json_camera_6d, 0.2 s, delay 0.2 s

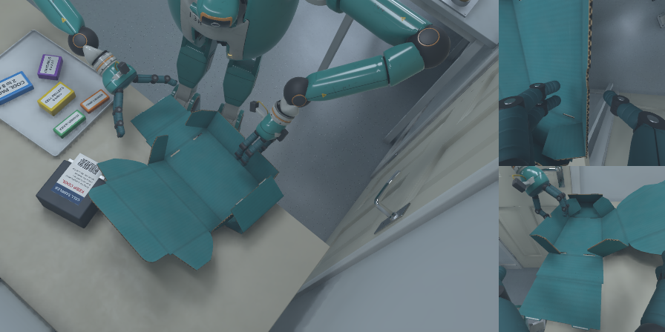R -254 -144 1162, 68 71 21, -58 69 -44, 126, tips 0 -102 125, 12 102 129, -12 101 129. L 5 -31 1208, -48 61 63, 60 -30 74, 59, tips 0 39 145, 12 -37 146, -12 -37 146. Base. Camera 1963, 17 -42 -89
{"right": {"position": [-0.254, -0.144, 1.162], "rotation": [0.456, -0.176, -0.872, -0.579, 0.686, -0.441], "gripper": 0.126, "thumb": [0.000, -0.102, 0.125], "index": [0.012, 0.102, 0.129], "middle": [-0.012, 0.101, 0.129]}, "left": {"position": [0.005, -0.031, 1.208], "rotation": [-0.647, -0.731, 0.220, 0.596, -0.304, 0.743], "gripper": 0.059, "thumb": [0.000, 0.039, 0.145], "index": [0.012, -0.037, 0.146], "middle": [-0.012, -0.037, 0.146]}, "base": [0.000, 0.000, 0.000]}

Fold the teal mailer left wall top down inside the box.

{"right": {"position": [-0.253, -0.144, 1.162], "rotation": [0.456, -0.176, -0.872, -0.579, 0.686, -0.441], "gripper": 0.126, "thumb": [0.000, -0.102, 0.126], "index": [0.012, 0.103, 0.128], "middle": [-0.012, 0.102, 0.128]}, "left": {"position": [0.023, -0.053, 1.184], "rotation": [-0.644, -0.732, 0.222, 0.601, -0.304, 0.740], "gripper": 0.059, "thumb": [0.000, 0.039, 0.145], "index": [0.012, -0.037, 0.146], "middle": [-0.012, -0.038, 0.146]}, "base": [0.000, 0.000, 0.000]}
